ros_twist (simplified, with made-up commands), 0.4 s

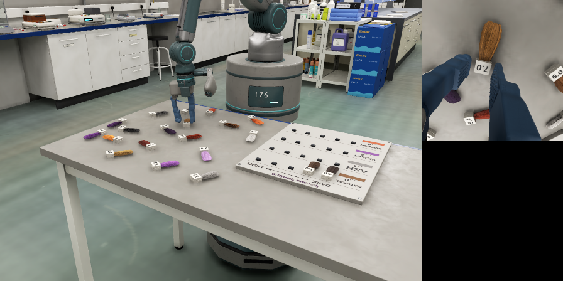R 355 -298 28, 0 9 -100, 1 100 9, 35. Base. Camera 1616 -144 478, -92 -6 -39, -6 100 0

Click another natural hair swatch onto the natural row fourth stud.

twist: {linear: {x: -0.001, y: 0.002, z: -0.035}, angular: {x: 0.00, y: 0.00, z: 0.00}}
gripper: {position: 0.035}
cmd_vel: {linear: {x: 0.000, y: 0.000}, angular: {z: 0.000}}
